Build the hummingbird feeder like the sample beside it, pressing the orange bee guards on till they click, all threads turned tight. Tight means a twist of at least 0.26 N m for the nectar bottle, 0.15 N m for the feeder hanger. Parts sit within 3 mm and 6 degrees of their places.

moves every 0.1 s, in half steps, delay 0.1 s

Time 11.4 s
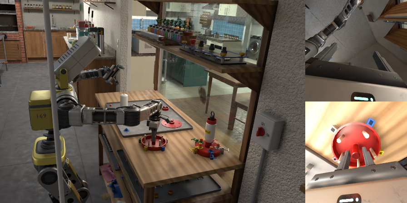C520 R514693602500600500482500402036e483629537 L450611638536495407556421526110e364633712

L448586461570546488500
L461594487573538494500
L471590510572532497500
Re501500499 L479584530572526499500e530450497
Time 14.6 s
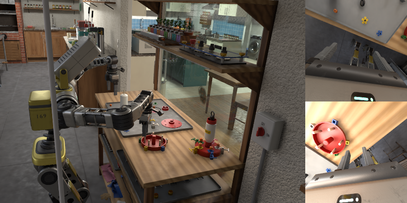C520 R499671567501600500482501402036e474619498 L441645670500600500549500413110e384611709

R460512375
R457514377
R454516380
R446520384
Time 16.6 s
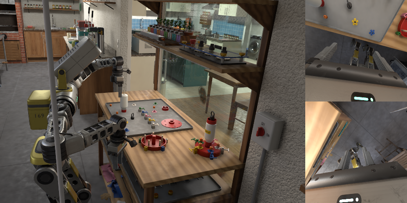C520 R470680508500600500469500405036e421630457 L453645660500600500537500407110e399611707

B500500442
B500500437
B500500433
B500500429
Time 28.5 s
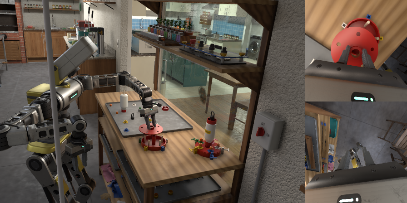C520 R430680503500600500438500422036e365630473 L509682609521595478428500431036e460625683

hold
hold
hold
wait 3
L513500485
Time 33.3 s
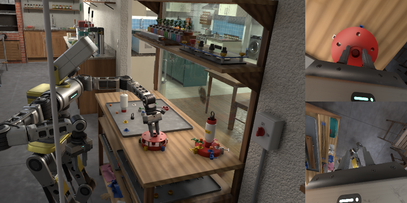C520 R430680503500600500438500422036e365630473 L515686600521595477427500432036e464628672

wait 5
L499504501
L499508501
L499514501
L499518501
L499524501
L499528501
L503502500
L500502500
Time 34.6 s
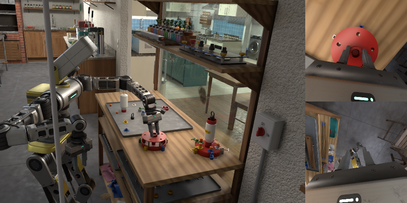C520 R430680503500600500438500422036e365630473 L515686600521595477427500432036e464628672

hold
hold
hold
hold
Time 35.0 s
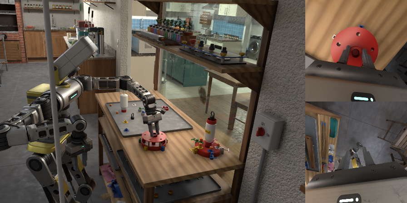C520 R430680503500600500438500422036e365630473 L515686600521595477427500432036e464628672

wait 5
L500500500
L500498500
L499494501501506501500
L499488501500516500500
L500486500500520500500
L501494499500514500500
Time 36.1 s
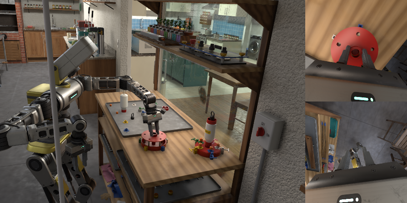C520 R430680503500600500438500422036e365630473 L515684600519595476422500437036e464628672

L500500497
L499506499
L500510500
L500512500
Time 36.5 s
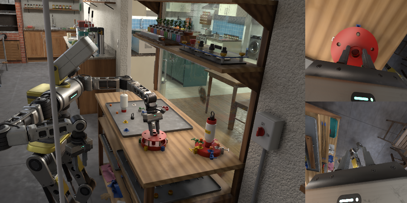C520 R430680503500600500438500422036e365630473 L515685600517595476419499441036e464629672

L500512500
L500512500
L500512500
L500512500
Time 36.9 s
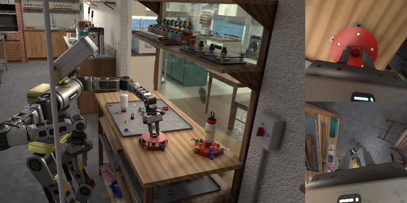C520 R430680503500600500438500422036e365630473 L515687600518595475420499441036e464630672

L500512500
L500510500
L500510500
L500512500
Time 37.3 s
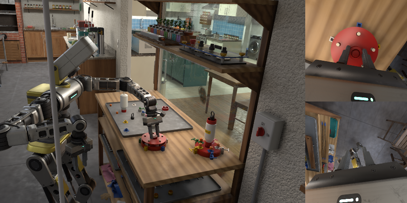C520 R430680503500600500438500422036e365630473 L515690600517595475420499441036e464631672

L500512500
L500512500
L499512501
L499510501
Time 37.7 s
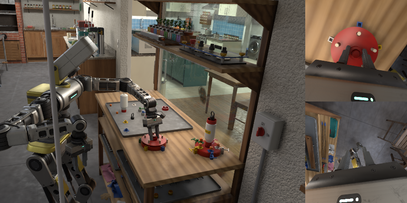C520 R430680503500600500438500422036e365630473 L515692600517595475420499441036e464632672

hold
L500502500
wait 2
L500502500501500501516
hold
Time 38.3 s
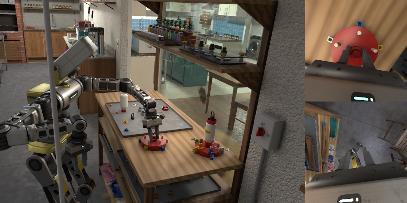C520 R430680503500600500438500422036e365630473 L515693600518595475420500441036e464633672

L500502500500500500500
hold
hold
hold
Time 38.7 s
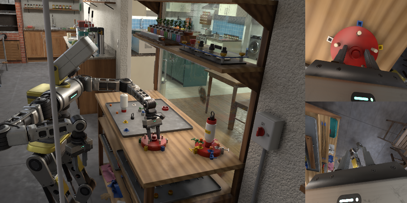C520 R430680503500600500438500422036e365630473 L515693600518595475420500441052e464633672

L495472507
L485448522501498501500
L462450556504496504500
L440472586507494507479
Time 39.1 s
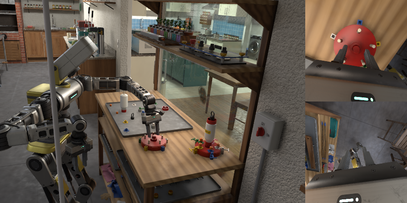C520 R430680503500600500438500422036e365630473 L511686605517596477420499440052e462628679

L430488604508492509500
L427494607509490510500
L425500608511490512500
L425502608511490512500e441488583
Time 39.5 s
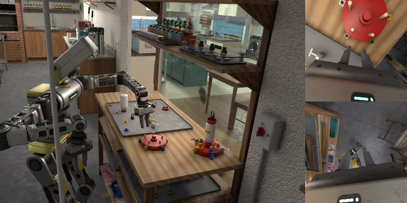C520 R430680503500600500438500422036e365630473 L496684628512598484425499434031e452626699

L425506608511490512500
L424506607512488513500
L424510607514488512500
L425514608512490511500
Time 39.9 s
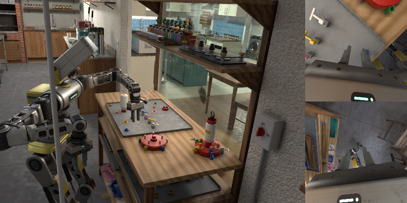C520 R430680503500600500438500422036e365630473 L480685650505600493430498428031e438626715

L427520607511492509500
L431524600510492508500
L448532574508494506500
L467536546504496504500
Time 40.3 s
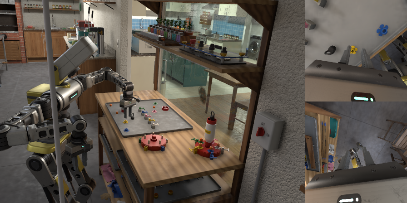C520 R430680503500600500438500422036e365630473 L466690671501600499435500424031e419629726

L485524522
hold
L500502500
hold
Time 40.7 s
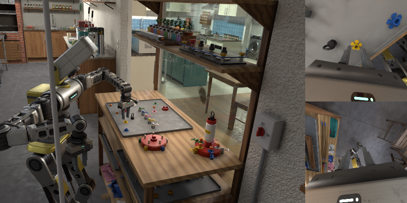C520 R430680503500600500438500422036e365630473 L464693673500600500435500424031e417630727

hold
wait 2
L501522499
L501540499
L500536500
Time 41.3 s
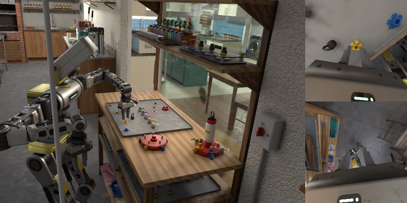C520 R430680503500600500438500422036e365630473 L465696673500600500435500424031e418630727

L500518500
hold
hold
L500500500501500499477
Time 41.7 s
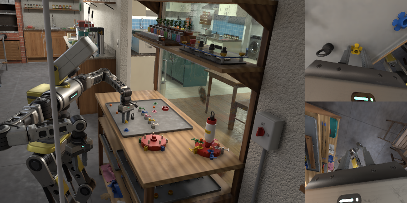C520 R430680503500600500438500422036e365630473 L465700673500600500435500424031e418631726

hold
hold
hold
hold
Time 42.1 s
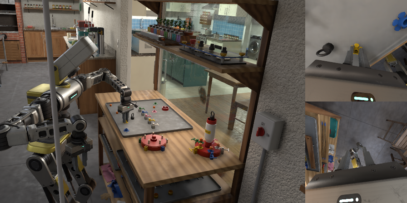C520 R430680503500600500438500422036e365630473 L465700673500600500435500424016e418631726

hold
L506472486
L516444467
L534438434e567478467
L549446405500498503500e599470445
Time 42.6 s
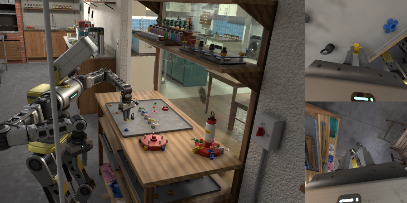C520 R430680503500600500438500422036e365629473 L468691666500600500435501424016e425628723

L558458388
L558468385500498500500
L560474384499498499500
L558478383499496499500
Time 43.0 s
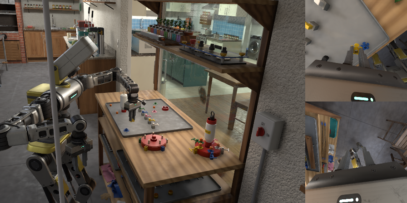C520 R430680503500600500438500422036e365629473 L481683642499600501437500423016e447624705

L560482381
L560486381500498497500
L560490381500498497500
L563492381499498499500
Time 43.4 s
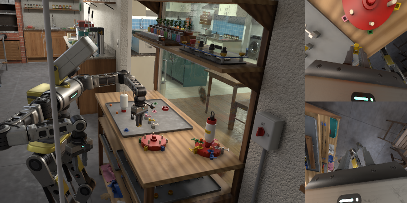C520 R430680503500600500438500422036e365629473 L493680616500600501438501421016e461622680

L561498383499498499500
L558506388
L545518413
L531528442
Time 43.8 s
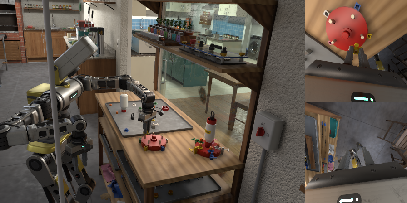C520 R430680503500600500438500422036e365629473 L503680595499600501439500421016e465623659

L517522474
hold
hold
hold
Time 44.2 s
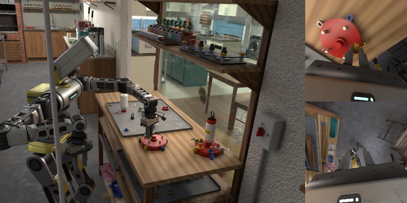C520 R430680503500600500438500422036e365629473 L506684590500600500439500421016e465626649

hold
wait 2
L501504501
L501508501
L501512501
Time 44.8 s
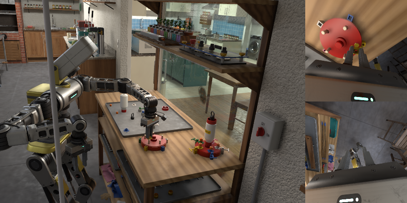C520 R430680503500600500438500422036e365629473 L506684590500600500439500421016e465626649

L503512500
L501512499
L499512499
L500512500
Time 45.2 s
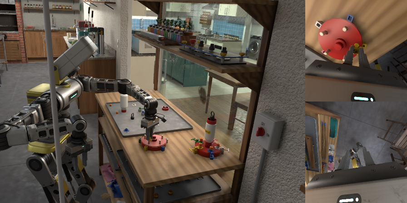C520 R430680503500600500438500422036e365629473 L507687590500600500439500421016e465627648

L501510501500498500500
L500510500
L500512500
L500512500
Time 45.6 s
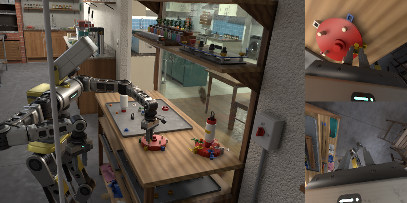C520 R430680503500600500438500422036e365629473 L507689590500600501440501420016e465629648

L500512500
L499512499
L499512499
L500512500
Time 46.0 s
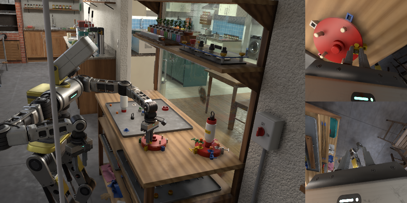C520 R430680503500600500438500422036e365629473 L507692590500600500440500420016e465630648

L501510501
hold
L500502500
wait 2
L500502500500500500511
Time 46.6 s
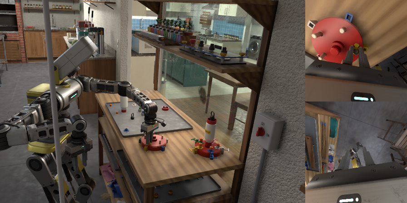C520 R430680503500600500438500422036e365629473 L507693590500600500440500420016e465631648

hold
L500500500
hold
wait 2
L501468507
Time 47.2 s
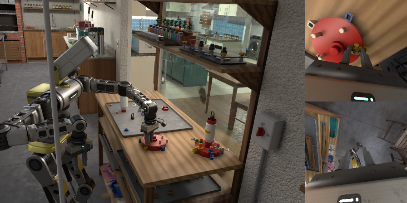C520 R430680503500600500438500422036e365629473 L507693590500600500440500420027e465631648

L503438524500496500500
L507434564501490499500
L510454604501484499503e498466593
L512470627501480499500e490470609
